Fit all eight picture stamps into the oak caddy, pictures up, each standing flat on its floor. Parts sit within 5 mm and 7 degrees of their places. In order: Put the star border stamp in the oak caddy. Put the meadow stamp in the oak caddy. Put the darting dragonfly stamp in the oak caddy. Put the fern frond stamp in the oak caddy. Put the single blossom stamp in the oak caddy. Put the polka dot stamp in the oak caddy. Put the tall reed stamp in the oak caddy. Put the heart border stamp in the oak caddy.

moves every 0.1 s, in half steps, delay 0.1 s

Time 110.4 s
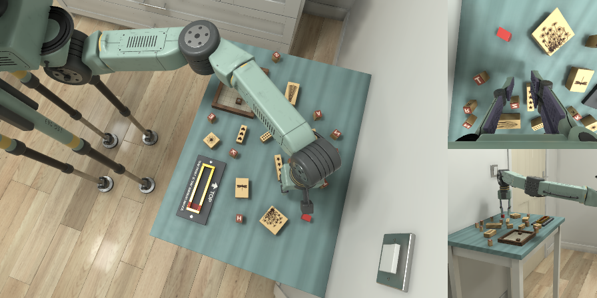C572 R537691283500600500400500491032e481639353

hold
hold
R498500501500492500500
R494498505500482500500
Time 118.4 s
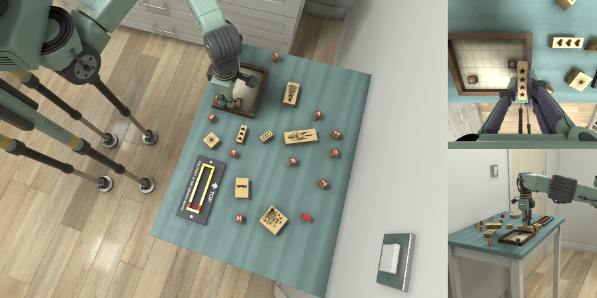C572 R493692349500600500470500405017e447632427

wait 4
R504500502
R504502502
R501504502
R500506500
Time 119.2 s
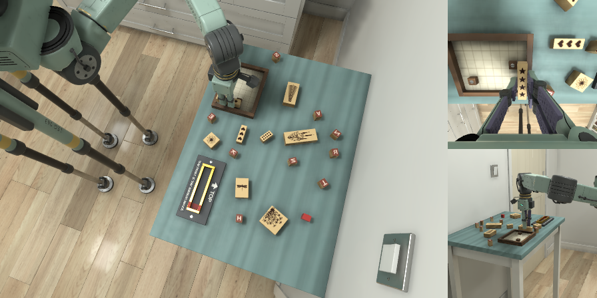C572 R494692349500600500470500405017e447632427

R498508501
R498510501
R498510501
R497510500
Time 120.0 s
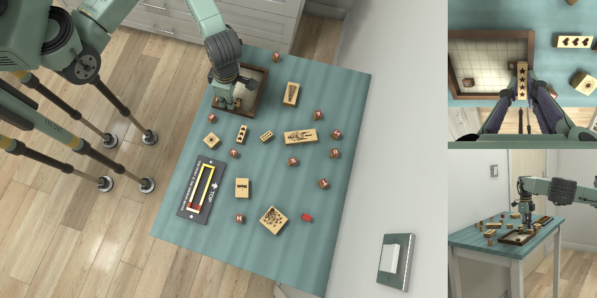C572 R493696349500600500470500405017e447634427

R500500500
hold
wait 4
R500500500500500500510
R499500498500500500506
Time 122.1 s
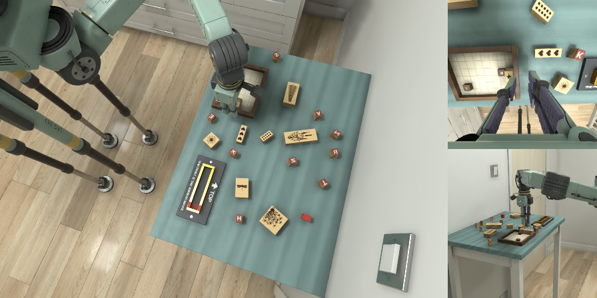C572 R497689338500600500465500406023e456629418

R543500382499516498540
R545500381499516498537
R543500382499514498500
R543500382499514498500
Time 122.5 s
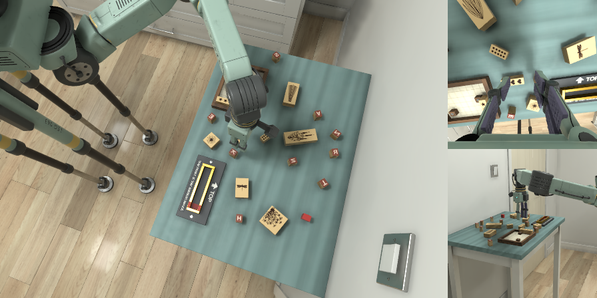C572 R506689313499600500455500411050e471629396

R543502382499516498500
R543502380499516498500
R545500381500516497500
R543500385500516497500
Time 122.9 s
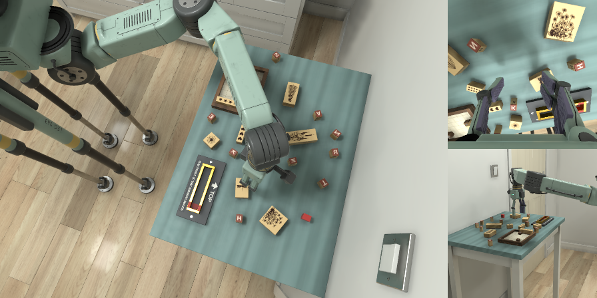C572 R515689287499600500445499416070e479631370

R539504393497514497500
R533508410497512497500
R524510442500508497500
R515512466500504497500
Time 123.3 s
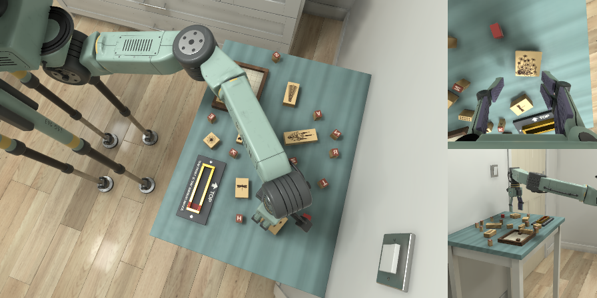C572 R524689263499600500436500423070e479635339

R508510488497502497500
R503506497
hold
R500502500
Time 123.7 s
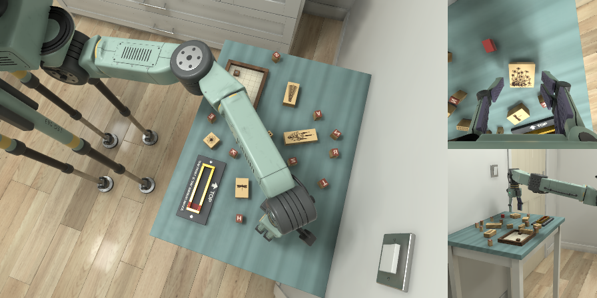C572 R525691260500600500435500424070e478636338

hold
hold
hold
hold
R503508500
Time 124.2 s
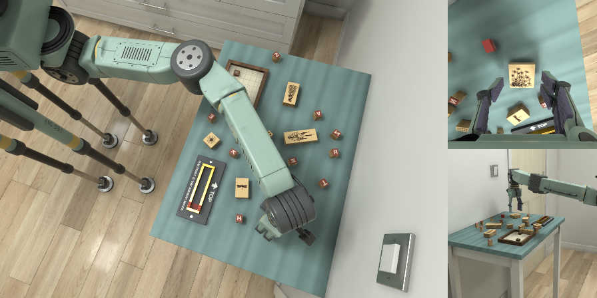C572 R525691260500600500435500424070e478636338

R503518500
R501528502
R500532500500498500500
R500524500
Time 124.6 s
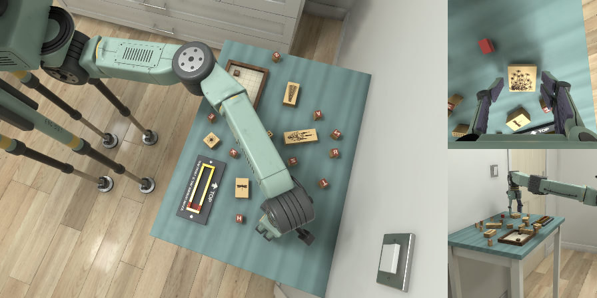C572 R525697261500600500435500424070e479639338

R500514500500500500476
R500506500
hold
hold
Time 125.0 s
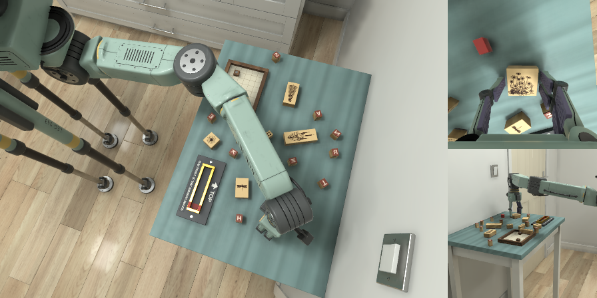C572 R525699261500600500435500424058e479640339

R500500500
hold
R500498500
R500486500
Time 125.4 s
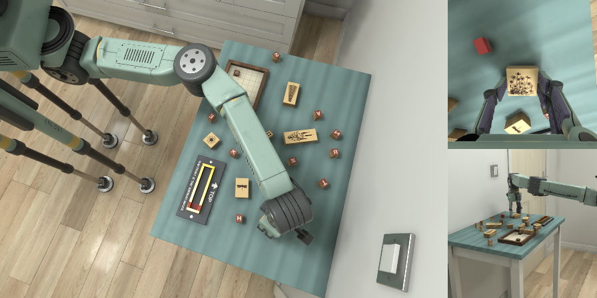C572 R525698261500600500435500424055e479640339

R500472503
R496458511500504500500
R493450525500508500500
R484454551500518500500
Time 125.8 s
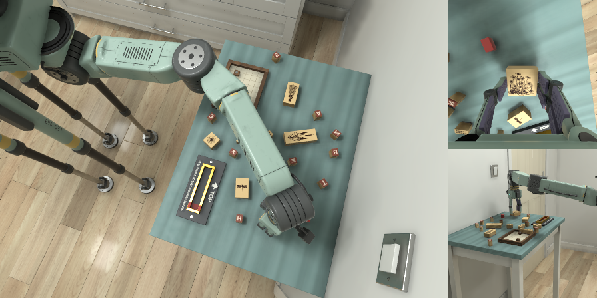C572 R525691263500600500433500426055e479636341

R474464576501526502500
R468476597501532502500
R464484611501538502500e498494622
R464492614500538503500
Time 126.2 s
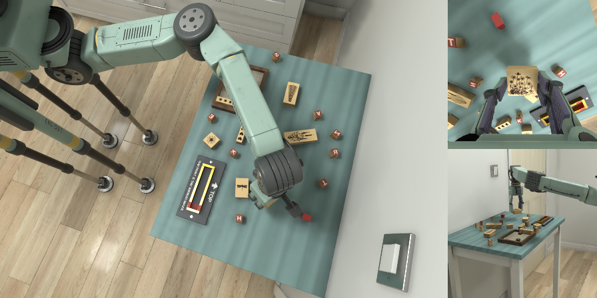C572 R519685280501600500420501440055e480632358

R464498617500538503500
R463500615501540502500
R461500617503540503500
R463500615503538503500
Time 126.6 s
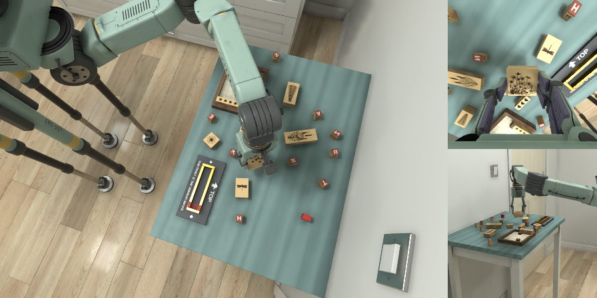C572 R510684307501600500405501469055e474632390

R463500615501540502500
R463502615501540502500
R461502617500540503500
R461500614500538503500
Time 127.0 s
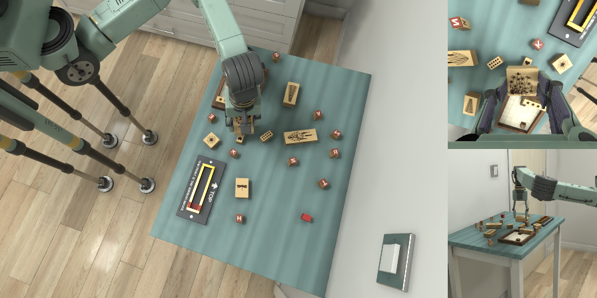C572 R503684329501600500400501495055e465633408

R461500614501538502500
R466502604501536502500
R471508592501532502500
R480514563501522502500
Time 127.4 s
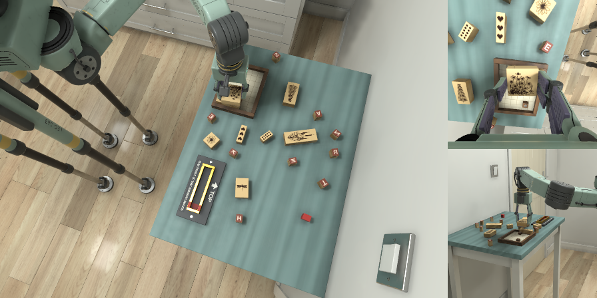C572 R496685352501600499402501522055e450638427

R491516535501512502500
R495516515
R498512504
R501508502
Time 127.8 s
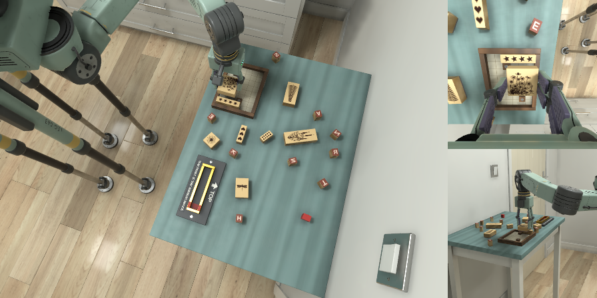C572 R493688359500600500404500530055e443641432

R500504500
R500502500
hold
hold
hold
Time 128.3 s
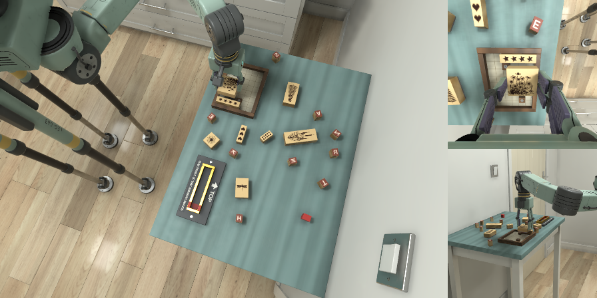C572 R494689359500600500404500529055e442642433

hold
R500500500
R500502500
R500504500
R500508500
R500510500
R500510500
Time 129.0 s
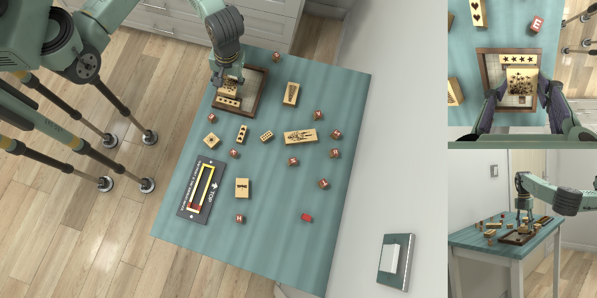C572 R494691359500600500404500529055e443642433

R500510500
R499510498
R499510498
R499510498
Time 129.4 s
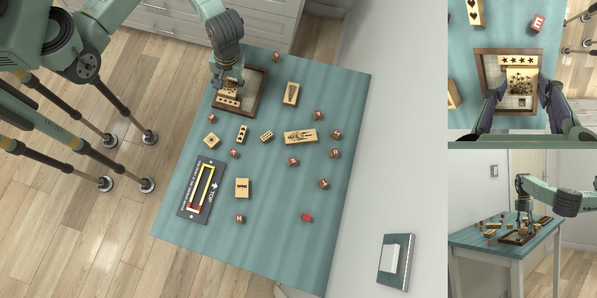C572 R494692359500600500404500529055e443643433

R500510500e500514503
R500510500
R500510500
R499510498
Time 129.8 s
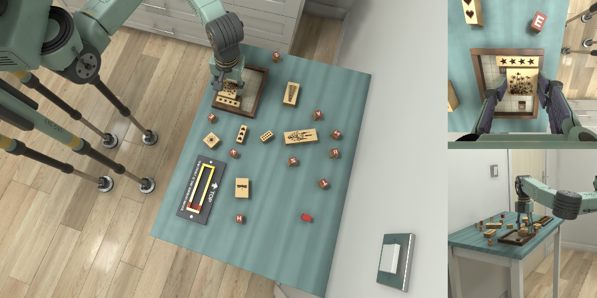C572 R494695359500600500404500529055e443646433

R499510498
R499510498
R500506500
R500504500
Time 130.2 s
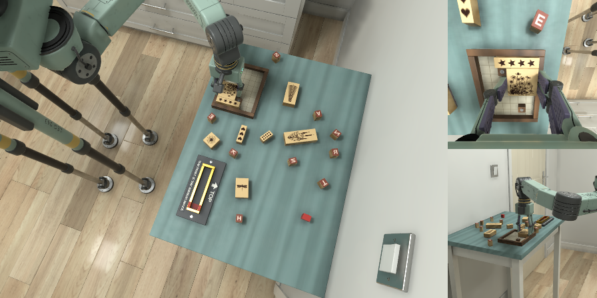C572 R493697359500600500404500529055e443646433

hold
R500500500
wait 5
R500500500500500500510
R500500500500500500506
hold
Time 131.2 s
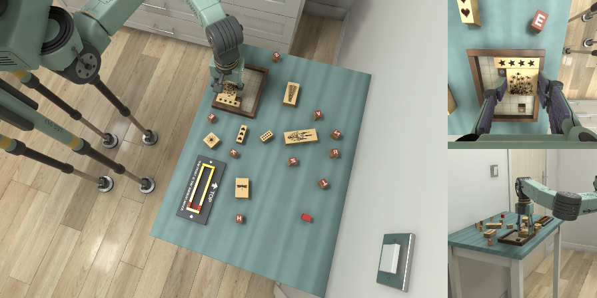C572 R493697359500600500404500529060e443646433

hold
hold
R500494500
R500488500
R500478500
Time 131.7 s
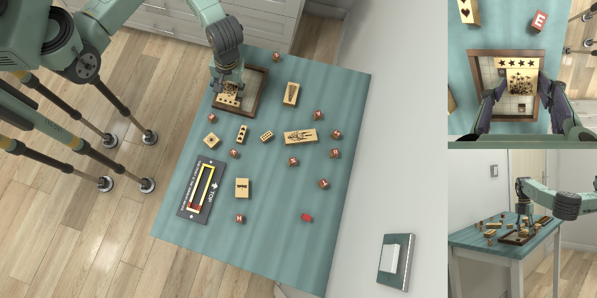C572 R493696359500600500404500529061e443646433

R500470500
R502470493
R503476482500498500490
R507486457500496500500
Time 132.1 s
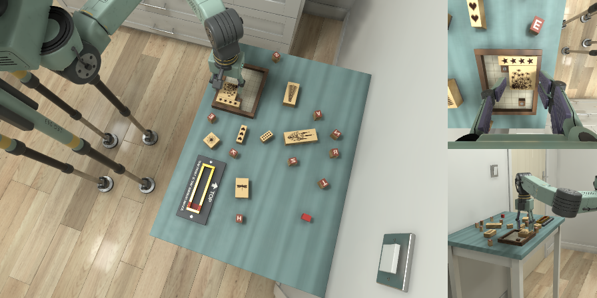C572 R493691358500600500404500529061e443643432

R510494427500492500500
R513500403500490500500
R516500388500488500500
R516500385500488500500
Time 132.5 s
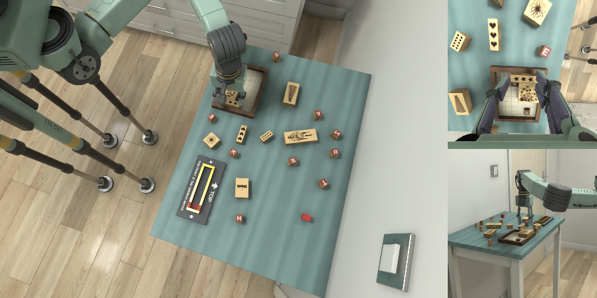C572 R496689341500600500403500523051e458639419

R516500382499488498500
R516500382499488498500
R517500384499488498500
R517500384499488498500
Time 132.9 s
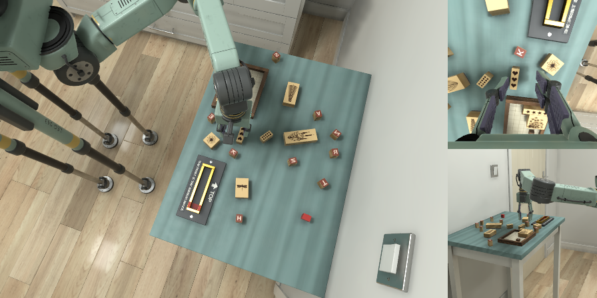C572 R499689318500600500401499515051e469636403

R517500384499488498500
R516502388499488498500e535504395
R514504400499490498500
R510506430499494498500
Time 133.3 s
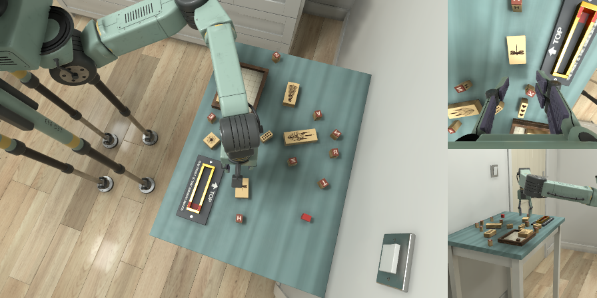C572 R503689291499600501400499505051e479636375

R507508457499496498500
R504510480
R502508493
hold
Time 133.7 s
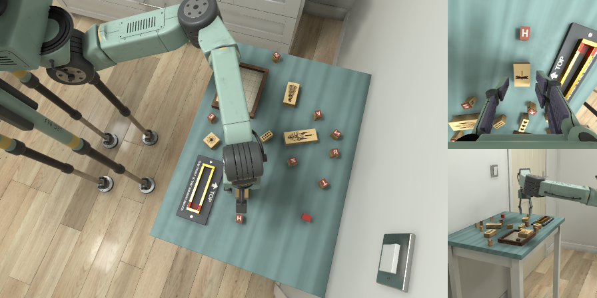C572 R504690282500600500400500503051e480636369

hold
hold
hold
hold
R501510502
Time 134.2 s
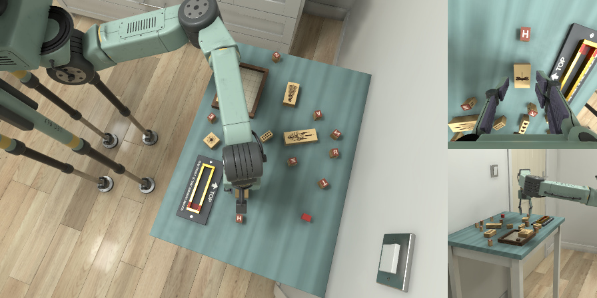C572 R504691282500600500400500503051e480636369

R501518502500498500500
R500528500
R500532500
R500526500
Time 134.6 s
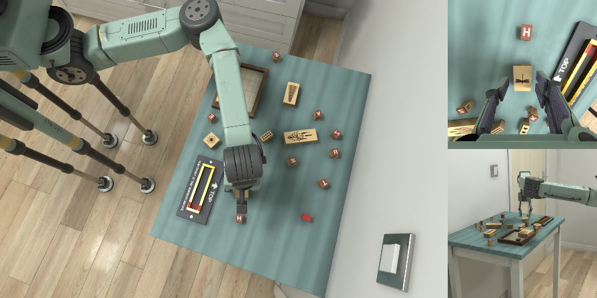C572 R504696282500600500400500502051e481639370

R500516500500500500477
hold
hold
hold
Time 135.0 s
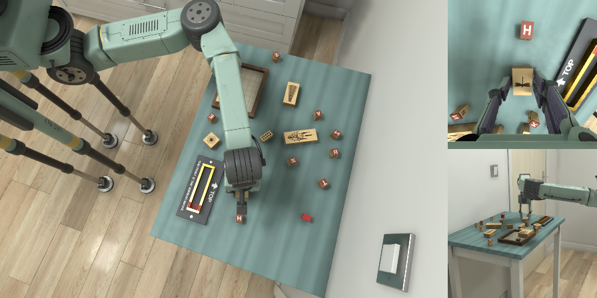C572 R504698282500600500400500502040e481640370

hold
hold
R500498500
R500486500
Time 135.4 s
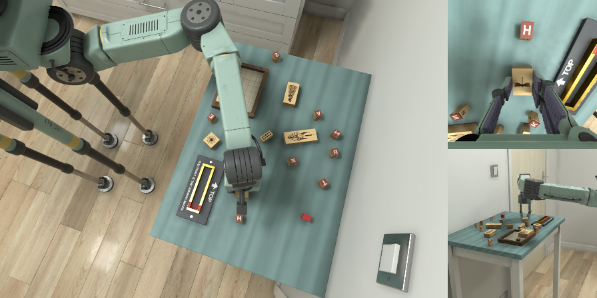C572 R504698282500600500400500502036e481640370

R500472503
R501458513500496500500
R503450524500488500500
R502456551500474500500
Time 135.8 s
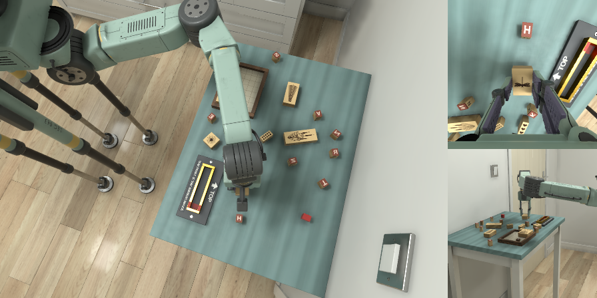C572 R504691284500600500400500499036e480637371

R504466577500462500500
R505478600501452502500
R507486611501444502500
R507494614501442502500
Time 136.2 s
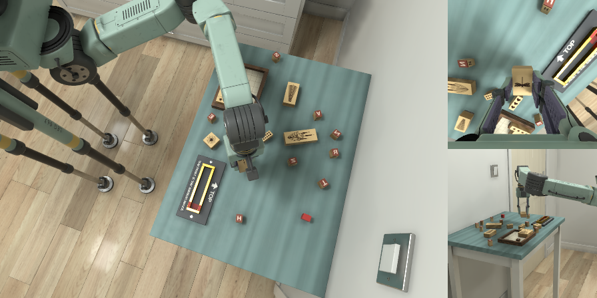C572 R505684305501600500407500464036e474631390

R506498619501442502500
R506500619501442502500
R506500619500442500500
R507500617500442500500e442502580
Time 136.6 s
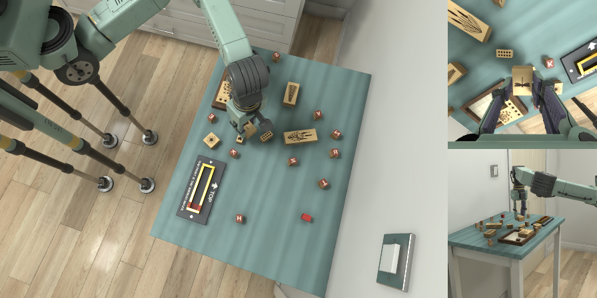C572 R506684327500600500427500432036e466630405

R505500612501444502500
R505504605501448502500
R504506590501456502500
R503512561500470500500
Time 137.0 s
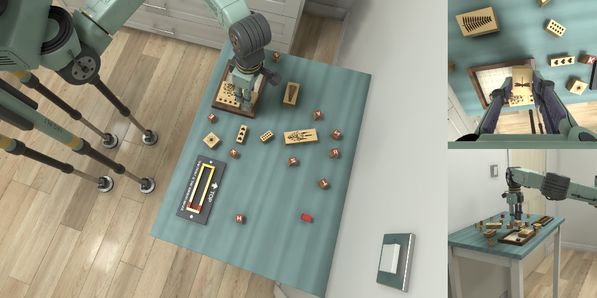C572 R508685351500600500459500409036e453630421

R502516536500482500500
R502516514
R501512504
R500508500
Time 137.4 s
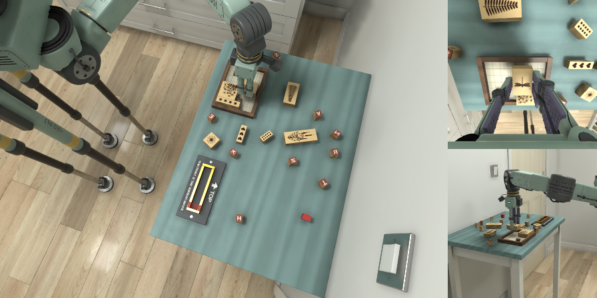C572 R508688357500600499470499405036e448631426

R500506500
hold
R500500500
hold
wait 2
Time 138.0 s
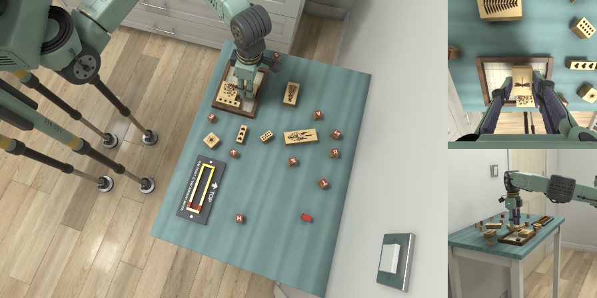C572 R508689358500600500470500405036e449632426

hold
R500502500
R500506500500498500500
R500508500
R500510500
R500510500
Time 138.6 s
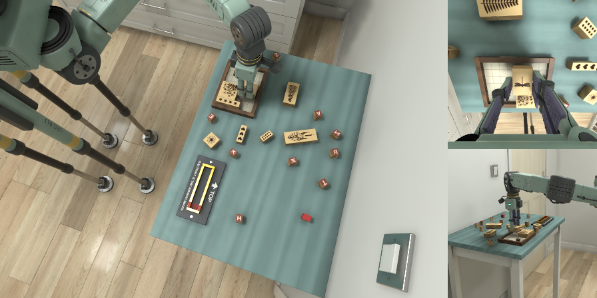C572 R508690358500600500471500404036e449632426

R499510498
R497510500
R497510500
R500510500
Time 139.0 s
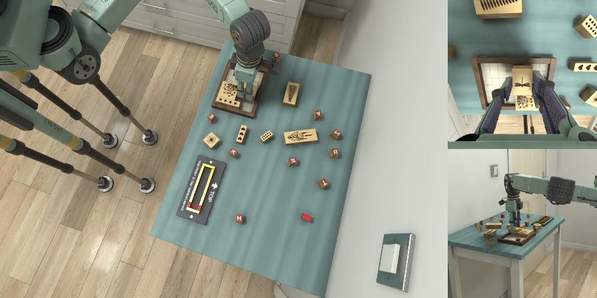C572 R508692357500600500471500404036e449633426

R502508499
R500508497
R499510498
R498510501
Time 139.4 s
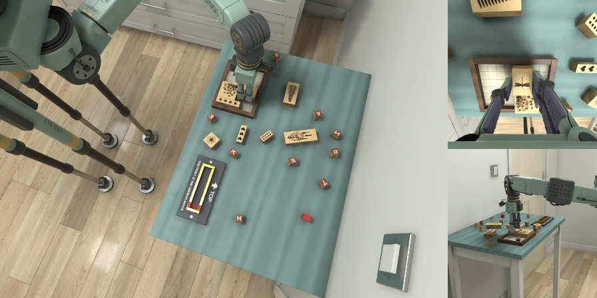C572 R508694357500600500471500404036e449634426

R498510501
R500510500
hold
R500504500
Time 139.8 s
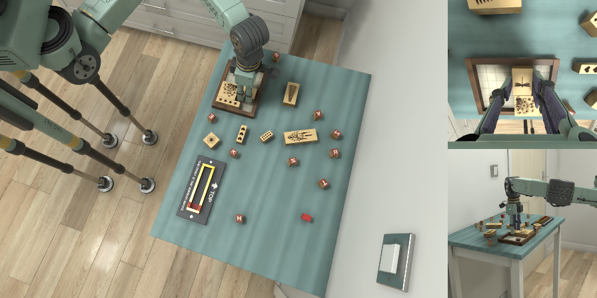C572 R508696357500600500471500404036e449635426

hold
hold
R500500500
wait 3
R500500500500500500510
R500500500500500500506
hold
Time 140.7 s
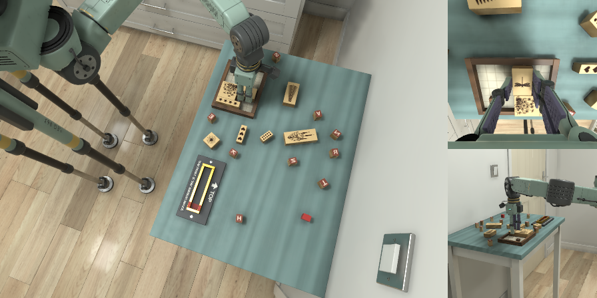C572 R508696357500600500471500404036e449635426

hold
R500498500
R500492500
R500484500
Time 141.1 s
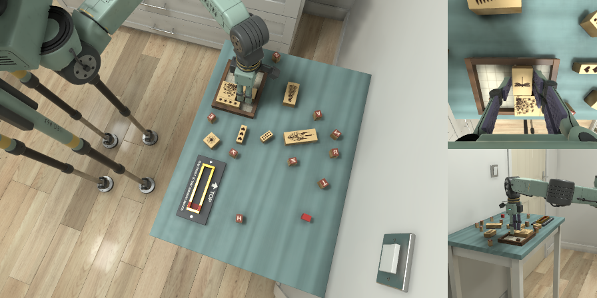C572 R508696357500600500471500404042e449635426

R500472500
R506468500
R518472500
R544484499501498502540
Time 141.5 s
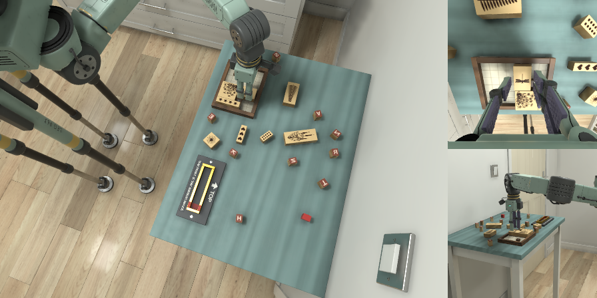C572 R508690357500600500471500404042e449632425

R584492498500498500540
R613500499500496500540
R625506500502496499540
R609510500502496499535
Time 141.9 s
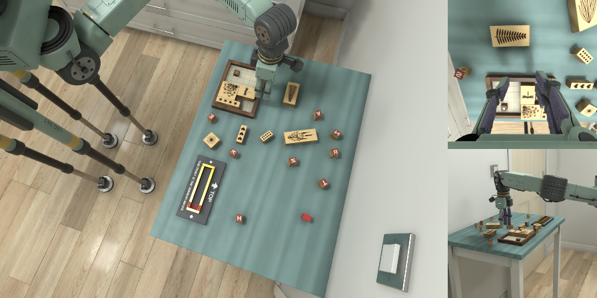C572 R528689357499600500473499404058e461633413

R575516501
R543518500
R518512500
R504506499
